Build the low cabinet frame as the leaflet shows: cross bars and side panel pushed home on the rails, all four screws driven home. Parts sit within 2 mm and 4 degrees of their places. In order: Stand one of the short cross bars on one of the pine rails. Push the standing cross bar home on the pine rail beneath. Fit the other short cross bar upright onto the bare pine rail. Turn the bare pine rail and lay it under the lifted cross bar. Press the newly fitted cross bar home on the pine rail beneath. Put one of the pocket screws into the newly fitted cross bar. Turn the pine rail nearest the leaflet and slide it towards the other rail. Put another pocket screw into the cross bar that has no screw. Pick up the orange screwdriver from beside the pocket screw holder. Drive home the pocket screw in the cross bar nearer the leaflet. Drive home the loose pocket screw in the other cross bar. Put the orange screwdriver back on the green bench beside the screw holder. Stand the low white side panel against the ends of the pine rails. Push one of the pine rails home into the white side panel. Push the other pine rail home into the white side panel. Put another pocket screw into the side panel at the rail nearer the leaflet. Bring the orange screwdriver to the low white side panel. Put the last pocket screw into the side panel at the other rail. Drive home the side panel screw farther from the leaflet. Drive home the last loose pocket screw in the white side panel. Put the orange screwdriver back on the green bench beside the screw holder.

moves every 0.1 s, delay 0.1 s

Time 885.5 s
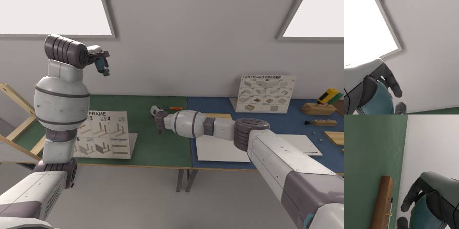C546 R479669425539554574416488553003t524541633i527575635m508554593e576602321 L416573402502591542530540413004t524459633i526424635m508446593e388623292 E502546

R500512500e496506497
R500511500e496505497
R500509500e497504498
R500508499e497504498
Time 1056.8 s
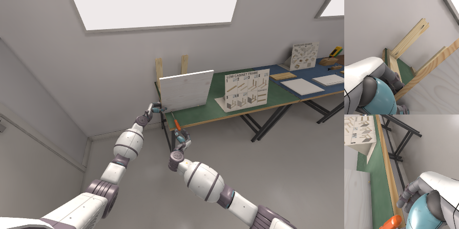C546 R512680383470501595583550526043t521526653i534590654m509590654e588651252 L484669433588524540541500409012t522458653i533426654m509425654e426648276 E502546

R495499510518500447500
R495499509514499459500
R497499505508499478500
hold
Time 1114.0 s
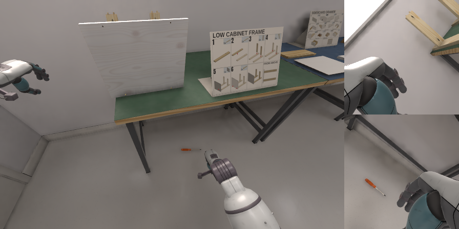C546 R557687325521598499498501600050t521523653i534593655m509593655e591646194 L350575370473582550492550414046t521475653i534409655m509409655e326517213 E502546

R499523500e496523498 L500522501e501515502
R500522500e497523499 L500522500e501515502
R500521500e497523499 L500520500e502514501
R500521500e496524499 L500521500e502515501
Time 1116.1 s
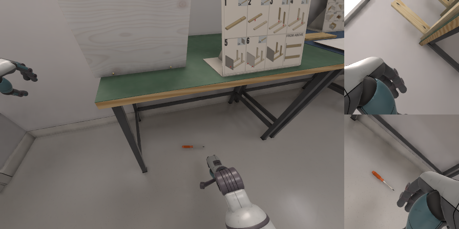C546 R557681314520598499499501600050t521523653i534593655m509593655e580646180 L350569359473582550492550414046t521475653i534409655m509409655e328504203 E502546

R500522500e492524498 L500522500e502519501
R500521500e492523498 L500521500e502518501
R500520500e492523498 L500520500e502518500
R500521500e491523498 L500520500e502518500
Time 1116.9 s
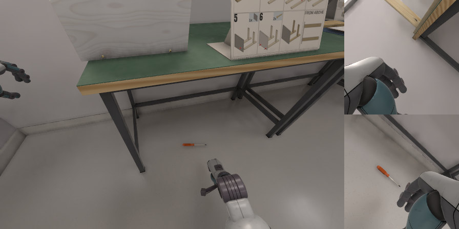C546 R556679308520598500499501600050t521523653i534593655m509593655e572645172 L350566352473582550492550414046t521475653i534409655m509409655e330499197 E502546

R500500500
hold
hold
hold
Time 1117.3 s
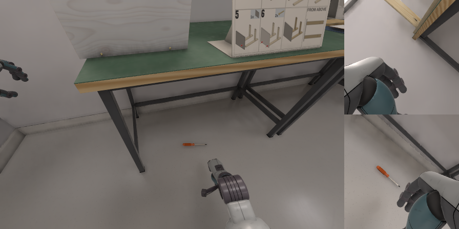C546 R556677308520598501498500600050t521523653i534593655m509593655e570645171 L350565352473582550492550414046t521475653i534409655m509409655e330498196 E502546

R497505510e510501513
R495511522e517503526
R493518536e511507538
R491521543
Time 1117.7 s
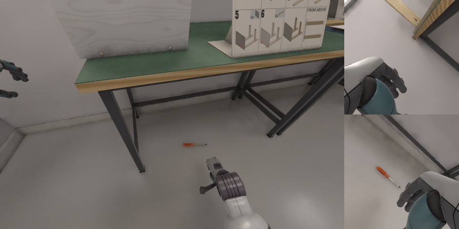C546 R555679312521598500499500600050t521523653i534593655m509593655e574645176 L350565352473582550492550414046t521475653i534409655m509409655e330498196 E502546

R489522548500500500500e501507548
R488522548e508503551
R490523549e504502549
R489523548e492503545
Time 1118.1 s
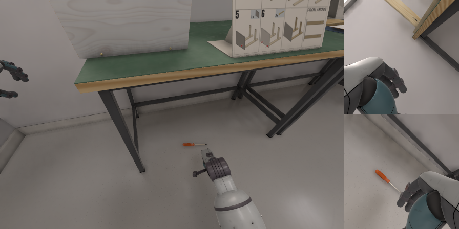C546 R551688330521598500499501600050t521523653i534593655m509593655e575648195 L350565352473582550492550414046t521475653i534409655m509409655e330498196 E502546

R488523548e497500547
R488523548e504497549
R490524548e500496548
R489525547e499493548
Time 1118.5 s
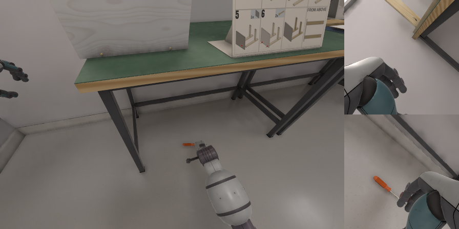C546 R547697349522598499499501600050t521523653i534593655m509593655e574648215 L350565352473582550492550414046t521475653i534409655m509409655e330498196 E502546

R489527546e500491548
R490529545e503487550
R490531543e499487549
R490531543e497484551
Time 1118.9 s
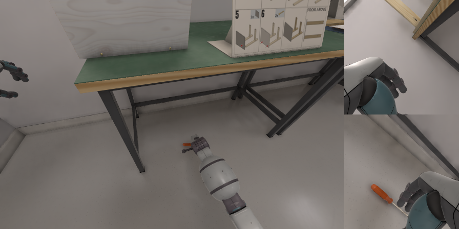C546 R543708368522598499499501600050t521523653i534593655m509593655e574645235 L350565352473582550492550414046t521475653i534409655m509409655e330498196 E502546

R490531543e491482551
R490530543e482482549
R491525536
R493520526
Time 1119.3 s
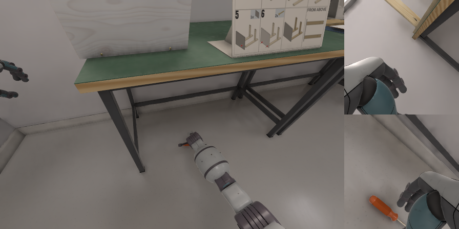C546 R539721385522598499499501600050t521523653i534593655m509593655e570638256 L350565352473582550492550414046t521475653i534409655m509409655e330498196 E502546

R496511514
L500500500501500500500
hold
hold
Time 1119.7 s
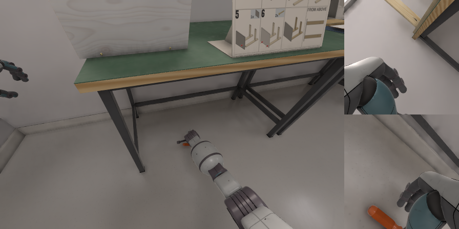C546 R537726393521598500498501600050t521523653i534593655m509593655e564634264 L349565352473582550492550414046t521475653i534409655m509409655e330499196 E502546

hold
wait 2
R500501500
hold
hold
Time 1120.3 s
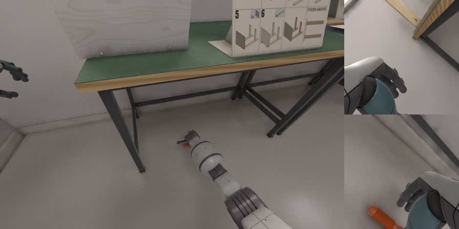C546 R537726392521598500498500600050t521523653i534593655m509593655e564634264 L350565352473582551492551414046t521475653i534409655m509409655e330499196 E502546

hold
R498507497t500503500i500497500m500497500
R496514494t500505500i500498500m500498500
R496519494t500502500i500499500
R498519497i500499500m500499500
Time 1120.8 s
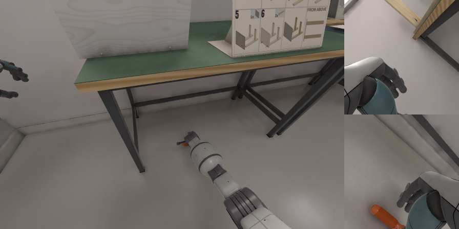C546 R536729391521598500498500600046t521525653i534591654m509591655e563635263 L350565352473582551492551414046t521475653i534409655m509409655e330499196 E502546

R499515500
R500511500
R500505500
R500503500
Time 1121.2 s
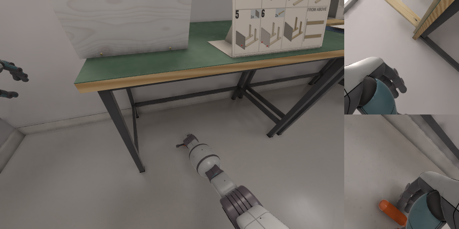C546 R536735391521598500498500600044t521525653i534590654m509590654e559634265 L350565352473582551492551414046t521475653i534409655m509409655e330499196 E502546

R500501500
hold
hold
Rt500504500i500497500m500496500
Rt500505500i500495500m500495500
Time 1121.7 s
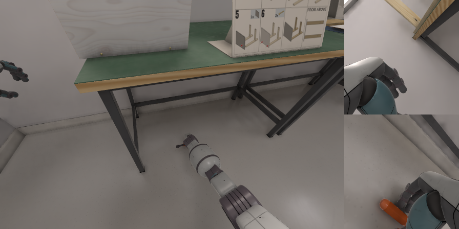C546 R536736391521598500498500600044t521525653i534590654m509590654e559634265 L350565352473582551492551414046t521475653i534409655m509409655e330499196 E502546

Rt500505500m500495500
Rt500505500i500495500m500495500
Rt500505500i500495500m500495500
Rt500505500i500495500m500495500
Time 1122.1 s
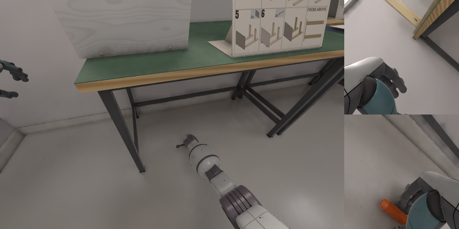C546 R536736391521598500498500600034t521531654i534586655m509585655e559634265 L350565352473582551492551414046t521475653i534409655m509409655e330499196 E502546

Rt500505500i500495500m500495500
Rt500505500i500495500m500495500
Rt500505500i500494500m500495500
Rt500501500i500494500m500499500
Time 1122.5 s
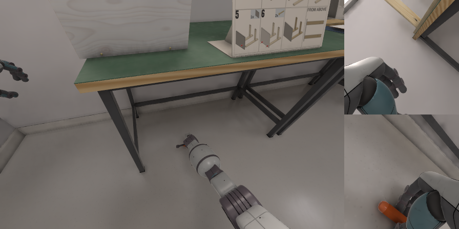C546 R536736391521598500498500600023t522536654i534581655m509579655e559634265 L350565352473582551492551414046t521475653i534409655m509409655e330499196 E502546

Rt500506498i500497499m500498499
Rt501515495i499494497m500494497 L500500500
Rt502524492i498491496m499490495
Rt502524492i498489496m499490495
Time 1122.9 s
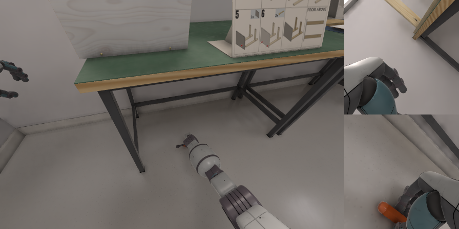C546 R536736391521598500498500600020t521538653i534579655m509577654e559634265 L350565352473582551492551414046t521475653i534409655m509409655e330499196 E502546

Rt502521493m499490496
Rt502520494
Rm500491497
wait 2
R500498500
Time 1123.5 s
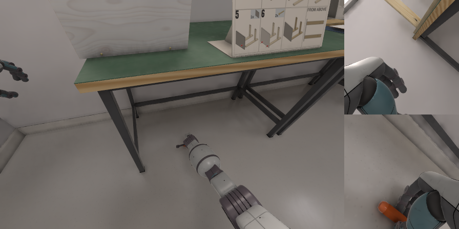C546 R536736391521598500498500600018t521539653i533578654m509577654e559634265 L350565352473582551492551414046t521475653i534409655m509409655e330499196 E502546

R500494500
R500486500
R500479501
R500473501
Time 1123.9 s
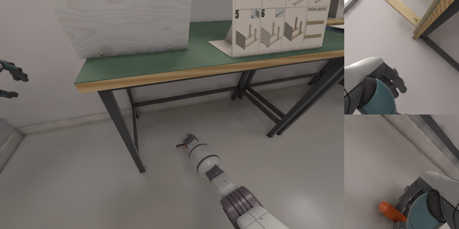C546 R536733391521598500498500600018t521539653i533578654m509576654e560634264 L350565352473582551492551414046t521475653i534409655m509409655e330499196 E502546

R500472501
R500481500t503521493m499491496
hold
Rt503522493i499488497m499490496
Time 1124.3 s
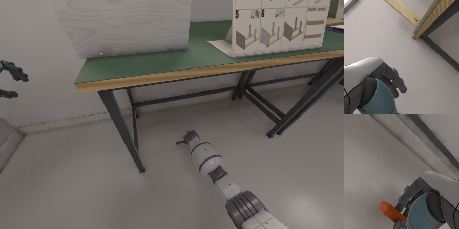C546 R536723391521598501498500600017t521539653i533578654m509576654e564636261 L350565352473582551492551414046t521475653i534409655m509409655e330499196 E502546

hold
hold
R501493490e510503491
R503486479
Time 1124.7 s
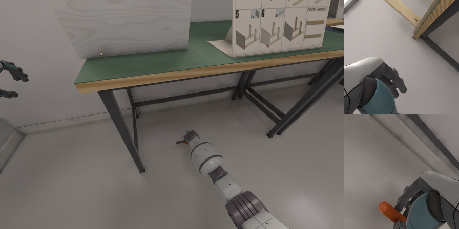C546 R536723391521598500498500600016t522540653i534578655m509575654e564636261 L350565352473582551492551414046t521475653i534409655m509409655e330499196 E502546

R506479465
R506474458
R506472453
R506471452e527509457
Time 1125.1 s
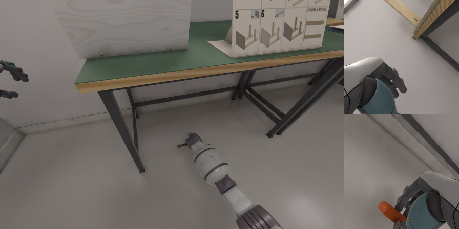C546 R537716379521598501498500600016t522540653i534578655m509575654e573640248 L350565352473582551492551414046t521475653i534409655m509409655e330499196 E502546

R507471452e527506459
R507470453e525504461
R506468454i498487496e523502464
R506466456e522500466
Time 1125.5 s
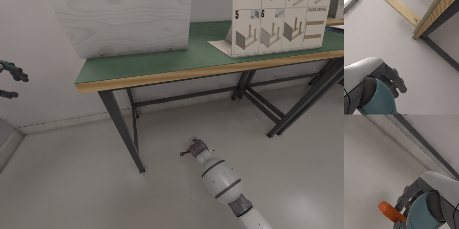C546 R540704359521598501498499600016t522540653i534578655m509575654e584643230 L350565352473582551492551414046t521475653i534409655m509409655e330499196 E502546

R506464457e521498469
R505463458e519497471
R506462459e518496473
R506462460e518495475
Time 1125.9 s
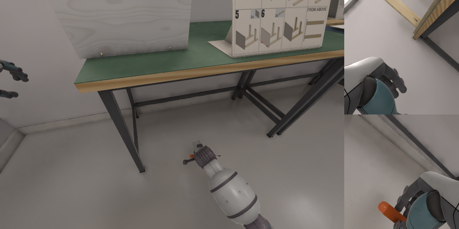C546 R542690342520598501498499600016t521540653i534578655m509575654e593643217 L350565352473582551492551414046t521475653i534409655m509409655e330499196 E502546

R506461460e517494476
R506461459e516493477
R505461459e515493477
R506463461499501499500e515493479
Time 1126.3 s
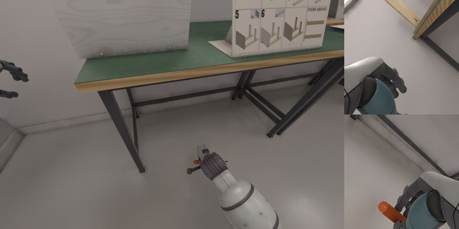C546 R544675325520598501498499600016t521540653i534578655m509575654e600640205 L350565352473582551492551414046t521475653i534409655m509409655e330499196 E502546

R505468467
R504476475
R501487486
R501495495
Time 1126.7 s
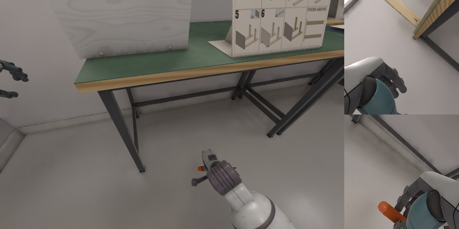C546 R546662312521598501499499600016t521540653i534578655m509575654e605638197 L350565352473582551492551414046t521475653i534409655m509409655e330499196 E502546

hold
hold
hold
R500498500 L500499500
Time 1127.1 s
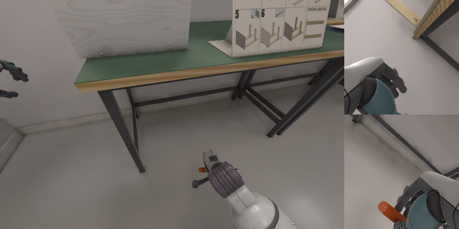C546 R547661310521598500499500600016t521540653i534578655m509575654e605637197 L350565352473582551492551414046t521475653i534409655m509409655e330499196 E502546

R500495500e493499497 L500495499e500494500
R500490500e488497493 L500490499e500490499
R500485500e485492492 L500484499e499487499
R499480500e486487493 L500480499e498485499
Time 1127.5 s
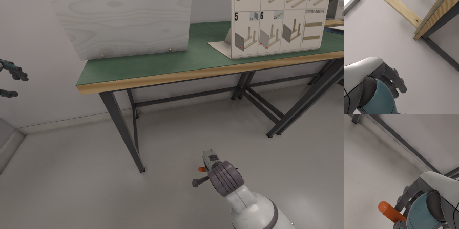C546 R547660311521598500499500600016t521540653i534578655m509575654e603639197 L350564352473582551492551414046t521475653i534409655m509409655e330499197 E502546

R500475500e486483493 L500475500e498481498
R500471500e486482495 L500471499e499478498
R500470500e488481496 L500470500e499478498
R500472501e489480496 L500472500e498479498
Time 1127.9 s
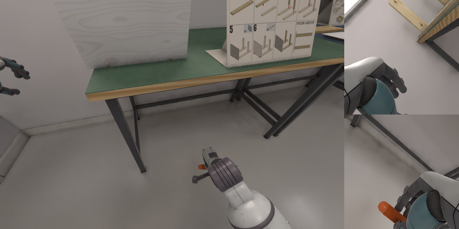C546 R547659314521598500499500600016t521540653i534578655m509575654e598643197 L350564355473582551492551414046t521475653i534409655m509409655e329502199 E502546

R500475501e491478495 L500475500e498481498
R500477500e493477495 L500476500501500500500e497481498
R499476500501500500500t504522493i497487496e494477495 L500476500e497482499
R500475500e493478495 L500476500e498482499
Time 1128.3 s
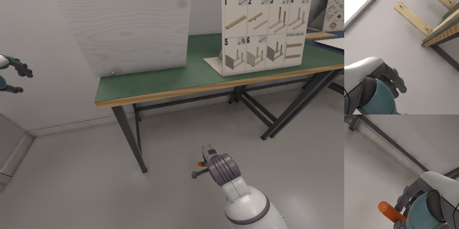C546 R547660318521598500499500600016t521540653i534578655m509575654e594646200 L350564359473581551492551415046t521475653i534409655m509409655e329505202 E502546

R500477500e493478496 L500478500e498483499
R500479500e494478496 L500479500e498483499
R500479500e494478497 L500478500e498483499
R500478500e494478497 L500478500e498483499
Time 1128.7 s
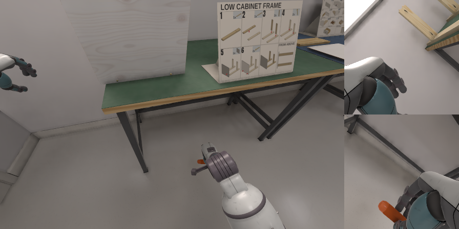C546 R547662322521598501499499600016t522540653i533578655m509575654e591647202 L350566362473581552492551415046t521475653i534409655m509409655e328508205 E502546

R500479500e494478497 L500479500e498484499
R500479500e494478497 L500479500e498484499
R500479500e494478497 L500480500e498484500
R500478500e494478497 L500479500e498483500
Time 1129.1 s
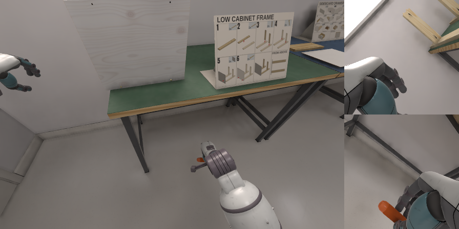C546 R547663325521598501499499600016t522540653i533578655m509575654e589649204 L350567366473581552492551415046t521475653i534409655m509409655e327512208 E502546

R500479500e494478497 L500479500e498483500
R500478500e494479497 L500478500e499483500
R500479500e494479497 L500479501e499484500
R500479499e493480498 L500480500e499484500
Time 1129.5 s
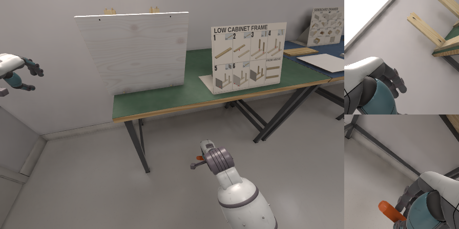C546 R547665328521598501499499600016t522540653i533578655m509575654e587650205 L350569369473581552492551415046t521475653i534409655m509409655e327515211 E502546

R500480500e493481498 L500480500e499484500
R500479500t503521493i498486495m500492497e492481498 L500479500499500500500e499484500
R500480499499500500500e492481497 L500480501e499484501
R499483499e492481496 L500483501e499484501
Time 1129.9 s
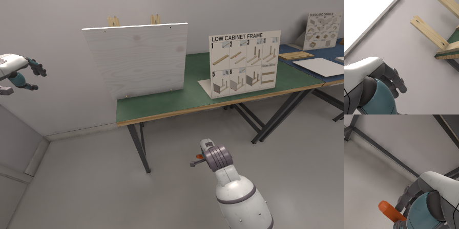C546 R547666331521598501499499600016t522540653i533578655m509575654e584652207 L350570372473582551492551414046t521475653i534409655m509409655e326518214 E502546

R499488499e492483495 L500489500e499486501
R500493500e492490495 L500493500e500491500
R500497499e493498496 L500498500
Re496501498
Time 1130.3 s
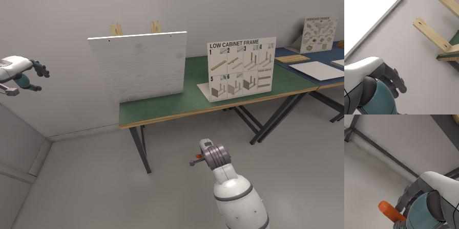C546 R547669332521598500499500600016t522540653i533578655m509575654e581652207 L350573373473582551492551414046t521475653i534409655m509409655e326519216 E502546

R500499500
hold
hold
hold
R500497500 L500498500
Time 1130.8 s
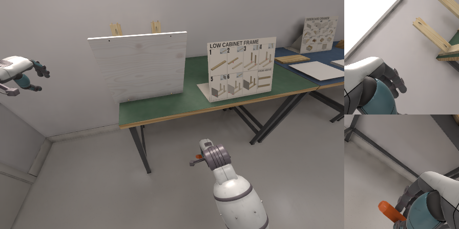C546 R547669332521598500499500600016t522540653i533578655m509575654e580652206 L350573373473582551492551414046t521475653i534409655m509409655e326519216 E502546

R500493501e495497500 L500493500e500494500
R500488501e492492499 L500488500e500489499
R500483501e491486498 L500482499e500485499
R500479500e493482498 L500479499e500483499
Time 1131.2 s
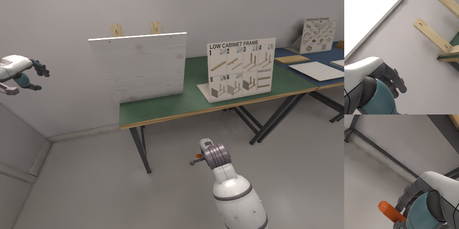C546 R547668333521598500499500600016t522540653i533578655m509575654e578652207 L350572374473582551492551414046t521475653i534409655m509409655e326519216 E502546

R500474501e493480500 L500474500e500480498
R500470501e493480501 L500471500e500479498
R500470501e494480501 L500471500e500479498
R500473500e495479500 L500473500501500500500e500481498
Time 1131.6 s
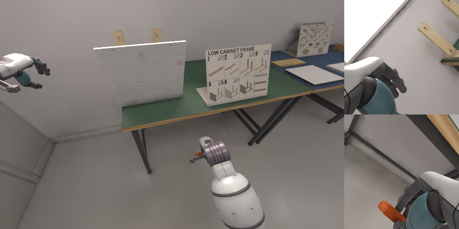C546 R548667335521598500499500600016t522540653i533578655m509575654e576654209 L350571376473582551492551414046t521475653i534409655m509409655e326520218 E502546

R500475500e496479499 L500474500e499482499
R500475501501500500500e497479499 L500475500e499482499
R499476501e497479500 L500476500e500482499
R499477501e497479500 L500477500e499483499
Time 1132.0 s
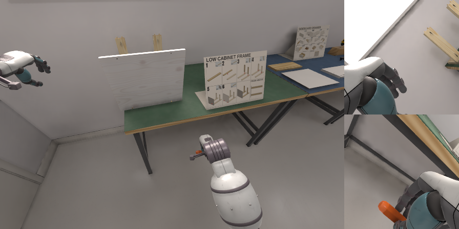C546 R548666338521598501499500600016t522540653i533578655m509575654e574655212 L351570378473581552492551415046t521475653i534409655m509409655e326522220 E502546

R500477500e497478500 L500477500e499483499
R500475501e497477500 L500475500e499483499
R500475501e497477500 L500475500e499483499
R500476501e498476500 L500476500e499484499
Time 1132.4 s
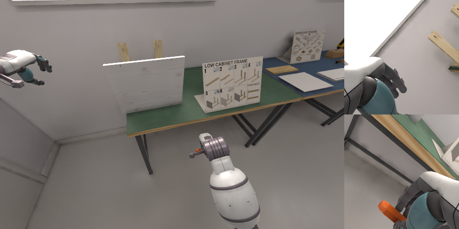C546 R548666340521598501499499600016t522540653i533578655m509575654e573656214 L351570381473581552492551415046t521475653i534409655m509409655e326525222 E502546

R500477500e498476499 L500477500e499484499
R500475500e498476499 L500474500501500500500e499484498
R500474501e498476500 L500474499e499485498
R500475501e498475499 L500475499e499487498
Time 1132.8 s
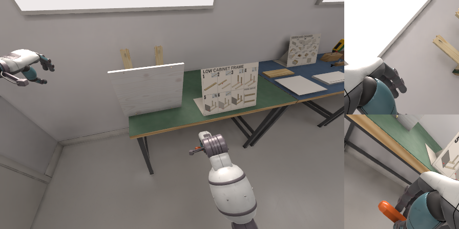C546 R548667344521598501499499600016t522540653i533578655m509575654e572657218 L351571384473581552492552415046t521475653i534409655m509409655e326529225 E502546

R500475500e497474498 L500475499e499487499
R500475500501500500500e497473497 L500475500e500488499
R500477500e498474496 L500478500e500490499
R500478500e498474497 L499478500e500492499
